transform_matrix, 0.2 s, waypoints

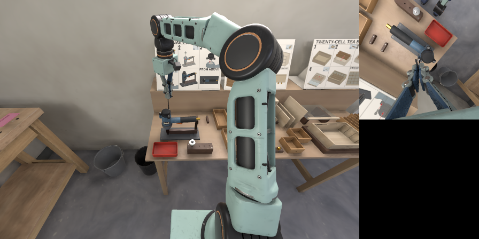R 552 202 1112, 0 -1 -100, -80 60 0, 3. Base. Camera 2 136 1472, 72 1 -70, 2 -100 0
matrix: -0.596 -0.803 -0.005 0.552 -0.803 0.596 -0.010 0.202 0.011 -0.002 -1.000 1.112; gripper: 0.003
base: 0.000 0.000 0.000

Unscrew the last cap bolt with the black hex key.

matrix: -0.914 -0.405 -0.010 0.550 -0.405 0.914 -0.007 0.203 0.012 -0.002 -1.000 1.112; gripper: 0.000
